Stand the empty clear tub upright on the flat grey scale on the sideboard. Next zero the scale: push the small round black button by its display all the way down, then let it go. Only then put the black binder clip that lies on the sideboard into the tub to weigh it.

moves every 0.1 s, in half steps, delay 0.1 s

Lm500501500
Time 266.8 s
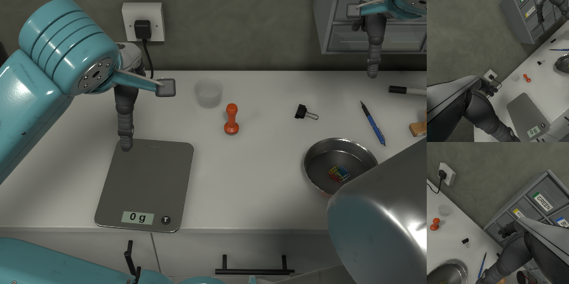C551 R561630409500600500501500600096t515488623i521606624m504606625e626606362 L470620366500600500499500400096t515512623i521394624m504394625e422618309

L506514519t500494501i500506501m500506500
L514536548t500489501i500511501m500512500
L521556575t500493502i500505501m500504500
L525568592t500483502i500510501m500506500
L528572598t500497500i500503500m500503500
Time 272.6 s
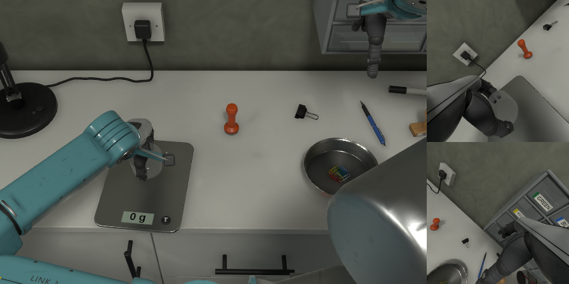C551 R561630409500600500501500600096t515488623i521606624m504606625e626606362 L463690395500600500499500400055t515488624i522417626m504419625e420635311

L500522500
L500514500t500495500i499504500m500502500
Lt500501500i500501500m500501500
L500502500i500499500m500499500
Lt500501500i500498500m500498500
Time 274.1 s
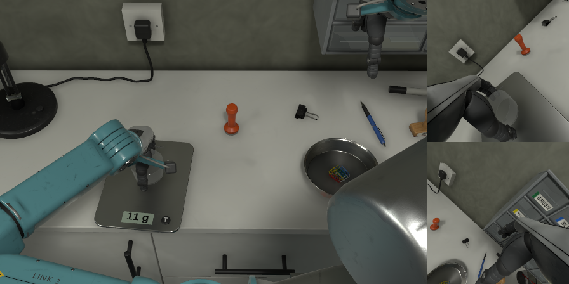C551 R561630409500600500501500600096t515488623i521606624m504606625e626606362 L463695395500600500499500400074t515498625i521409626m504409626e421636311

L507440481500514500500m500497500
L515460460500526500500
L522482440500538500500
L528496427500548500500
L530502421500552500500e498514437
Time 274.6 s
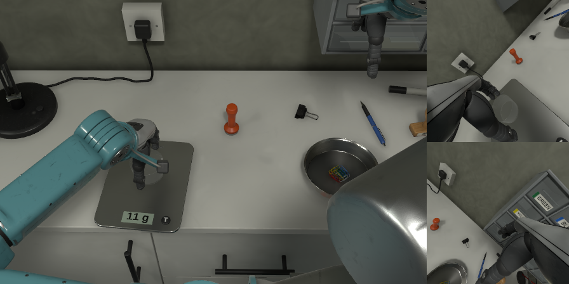C551 R561630409500600500501500600096t515488623i521606624m504606625e626606362 L465684388500600500482500402080t515501624i521406626m504406626e419636304

L530504421498550500500e501516442
L527504431498544500500e500516450
L521502444498536498500e501510462
L512502467500522498500e499506478
L505502489e501502494
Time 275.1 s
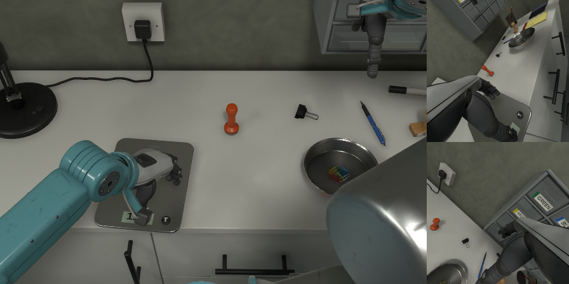C551 R561630409500600500501500600096t515488623i521606624m504606625e626607362 L473684369500600500445500417080t515501624i521406626m504406626e419639289

Le500500502
L500500500498500500500
hold
hold
Lt505497501i500496499
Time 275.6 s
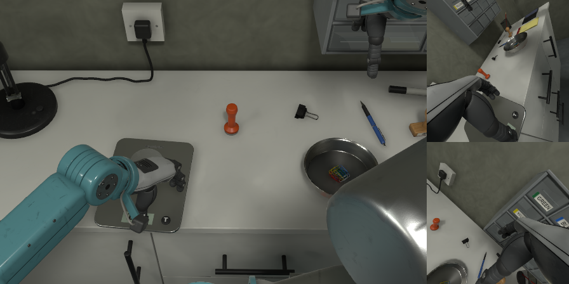C551 R561630409500600500501500600096t515488623i521606624m504606625e626606362 L473684368500600500441500419080t515501624i521406626m504406626e419639288

Lt532479500i501484495m500490500
Lt554452487i503470487m500473497
Lt550429468i504463479m500453485
Lt517422454i504468477m500459482
Lt487439461i503481484m500475485
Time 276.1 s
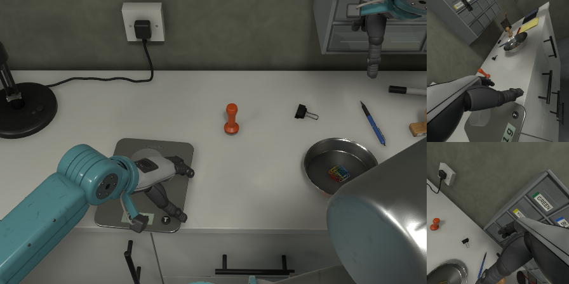C551 R561630409500600500501500600096t515488623i521606624m504606625e626606362 L473684368500600500442500419060t576444605i525370609m504367618e419639289

Lt479466478m500490491
Lt489490494i499501502m500497497
Lt495506506i493523519m500520512
Lt494521512i490555530m500567517
Lt485534512i493580522m501597484
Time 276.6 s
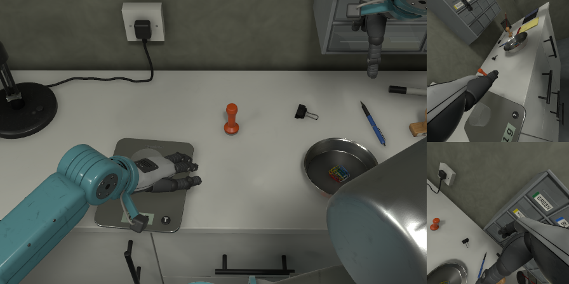C551 R561630409500600500501500600096t515488623i521606624m504606625e626606362 L473684368500600500441500419019t557402580i522371611m504364616e419639289

Lt473543502i498570507m502577458
Lt471539494i501540497m501536458
Lt480523494
Lt489511495i500505499m501502493
Lt496504498m501500494
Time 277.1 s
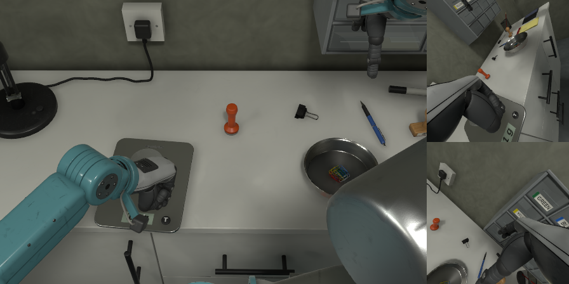C551 R561630409500600500501500600096t515488623i521606624m504606625e626606362 L473684368500600500441500419000t524453582i518450625m506456579e419639288

L500512500t498503499i500504499
L500534498i500501500
L500550498
L502550498
L502536498
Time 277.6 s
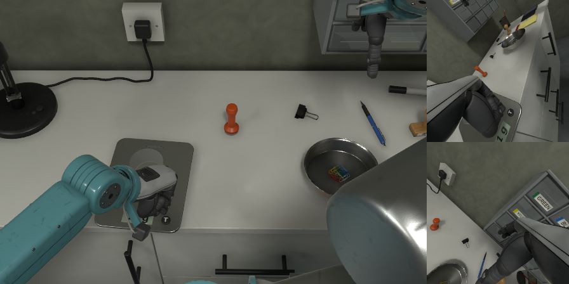C551 R561630409500600500501500600096t515488623i521606624m504606625e626606362 L473692368500600500441500419000t521456581i518452625m507456574e419639288

L500518498
L500504500
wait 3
L500500500
L500504500
L500510500
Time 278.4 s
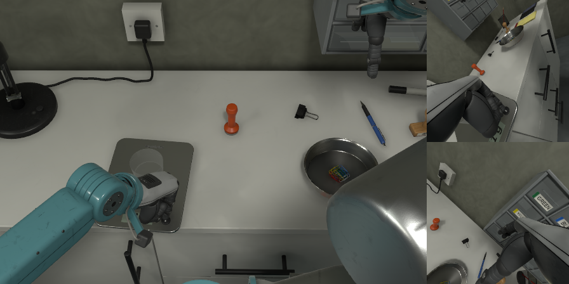C551 R561630409500600500501500600096t515488623i521606624m504606625e626606362 L474695368500600500441500419000t521456581i518452625m507456574e419639289

L500512500
L500512500
L500512500
L500512500
L498512500i499499500
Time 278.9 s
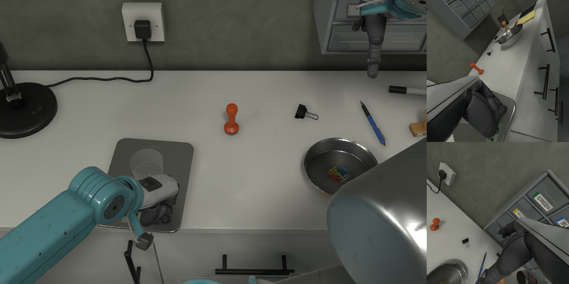C551 R561630409500600500501500600096t515488623i521606624m504606625e626606362 L474698368500600500441500419000t521456581i518453624m507456574e419639289

L498500500
hold
hold
hold
Li499497501
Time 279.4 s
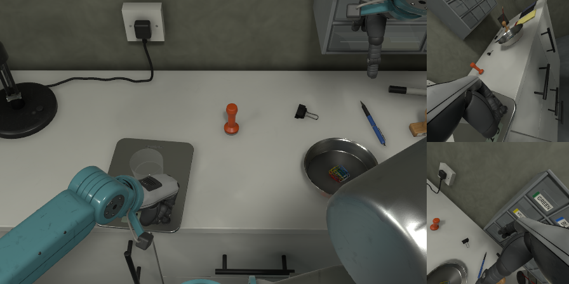C551 R561630409500600500501500600096t515488623i521606624m504606625e626606362 L474697368500600500441500419000t521456581i518454624m507456574e419639289

hold
L500496498i499496501
L500482498i499496501
L500462500
L500436502i499497501
L500428500i500498501
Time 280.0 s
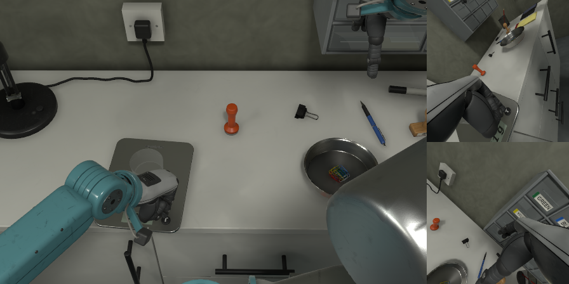C551 R561630409500600500501500600096t515488623i521606624m504606625e626606362 L473692368500600500442500419000t521456581i517453624m507456574e419639289

L500452498i500499500
hold
hold
Li500501500
Lt500499504i499496502
Lt499504522i498480504
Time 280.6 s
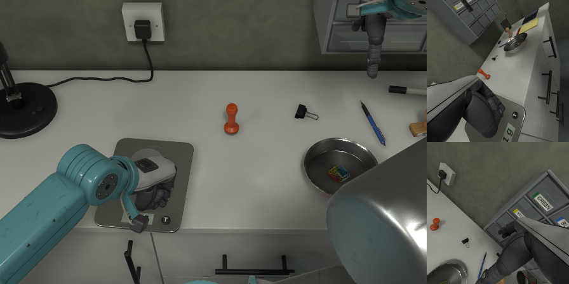C551 R561630409500600500501500600096t515488623i521606624m504606625e626606362 L473684367500600500442500419000t521456581i517452624m507456574e419638288

Lt496524540i498465503
Lt495548537i499455500
Lt496550520i500459496
Lt498532504
Lt499514498
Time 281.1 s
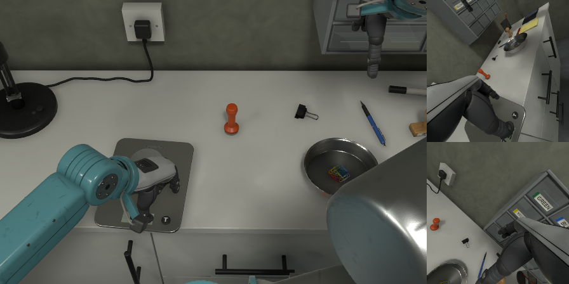C551 R561630409500600500501500600096t515488623i521606624m504606625e626606362 L473684367500600500442500419051t516497625i515406627m507456574e419638288

Lt500505498
Lt500503499
R509500491 L509494507t500494501i500505501
R537500466 L535478525500498502500t500488501i500511501
R566500442 L567468547501494504500t500485500i500511500
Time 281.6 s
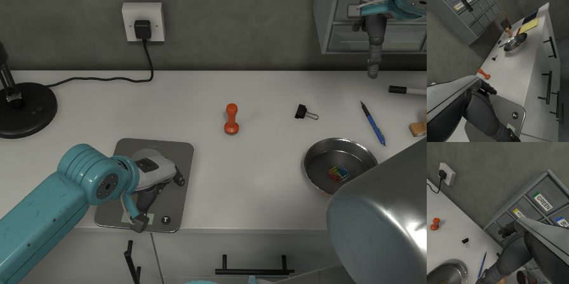C551 R561630408500600500501500600096t515488623i521606624m504606625e627606362 L474684368500600500441500419068t515511623i516399625m507456574e419638289

R589500423e600488460 L595476563503490506500t500488495i500507498
R593500417e605486449 L610490573505488507500t499489488i499507490
R584500424e589494451 L613498577505488507500t500489484i500511483e554464664
R564500444e566496458 L615500577505490507500t501490487i501510484e571468656
R534502470e534494474 L615500579505490507500t501489493i501510491e586474644
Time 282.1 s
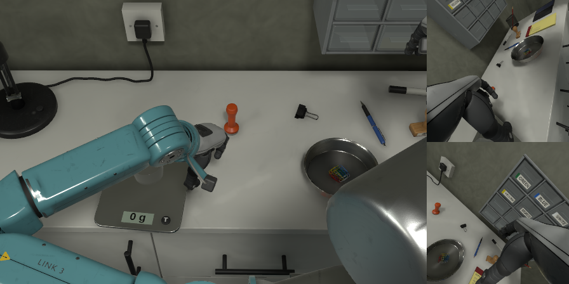C551 R582630391500600501501499600096t515488623i521606624m504606625e650605353 L497679384495600502448499414036t516488614i515418616m507456574e424632324

L615502577503490506500t501490498i501510498
L613502579503490506500t500498499i500502499
L613502579505490505500t500499499i500502499m500500499
L615502577505490505500t500502500i501503500m499500500e625490581
L613506577505490507500t500498500e633492567
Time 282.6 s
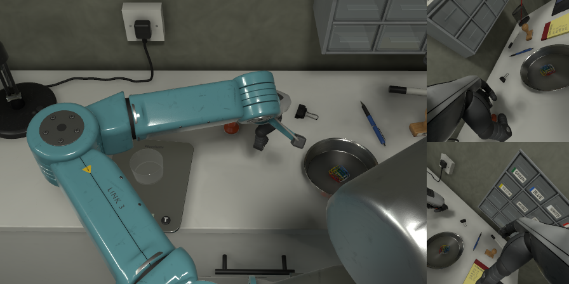C551 R586630387500600500501500600096t515488623i521606624m504606625e655605350 L526679405489599504456498410021t517478606i517428607m507456574e451627357

L611520577505490507500t500496500i500503501m500500501e634502554
L602536572505490507500t500498500i499500500
L579548559505492505500t500498499i500502499m500500499
L553546539504494502500t500499500i500501500m500501500
L525528521i500502500m500501500
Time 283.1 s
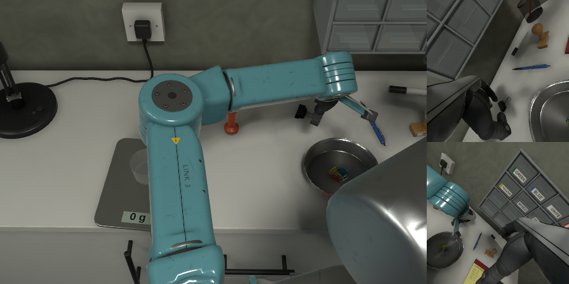C551 R586630387500600500501500600096t515488623i521606624m504606625e654605350 L553685423483598505464499407016t517475606i517432608m506456574e484629370

L505512509i500500501m500500501
L498502502502500500500t501499500
hold
L498502502
R500500500 L496518518i500500499
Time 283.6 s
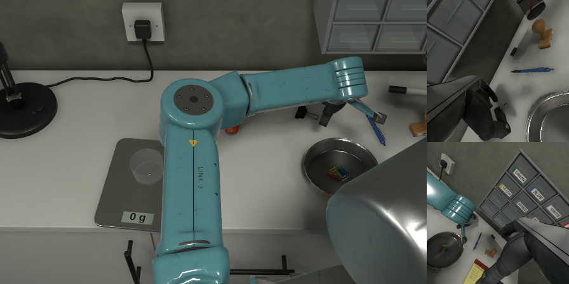C551 R586630387500600500501500600096t515488623i521606624m504606625e655605350 L557689426482598506465500406014t517474606i517433608m506457575e489632371

L493538541
L491556551
L490566549
L489562537
L491550525
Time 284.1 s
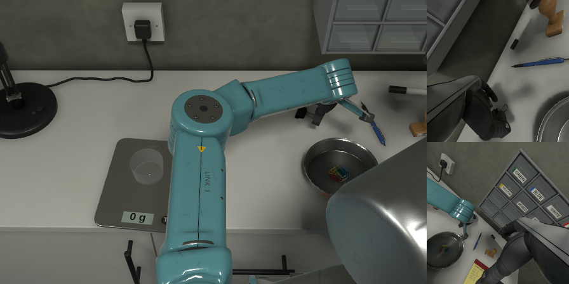C551 R586630387500600500501500600096t515488623i521606624m504606625e655605350 L555699435482598506466499406014t518473606i517432607m506457575e493639371

L494528513
L497512506
hold
hold
Lt500499500i500501500
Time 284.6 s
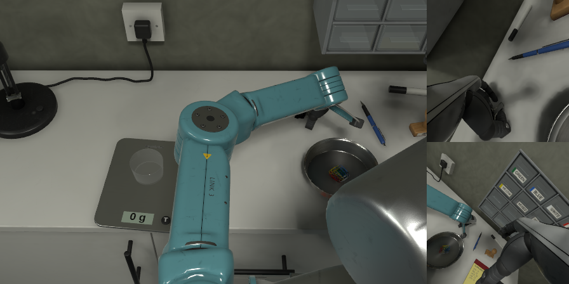C551 R586630387500600500501500600096t515488623i521606624m504606625e655605350 L553706438482598506465500406014t518473606i517432607m506457575e495643371

Lt500495500i500505500
hold
Li501505500
Li501505500
Lt500499500i501505500
Lt500498500i500505500
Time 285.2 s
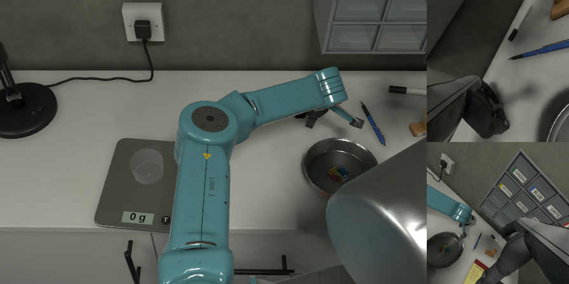C551 R586630387500600500501500600096t515488623i521606624m504606625e655605350 L553706438482598506465500406005t518468606i518439608m506457575e495643371

Lt500497500i500505500
Lt500501500i500501500
L500502500t500499498i500502498m500500498
L500504500t501497498i501503498m500500497
L500504500m500500497
L500504498m500500497
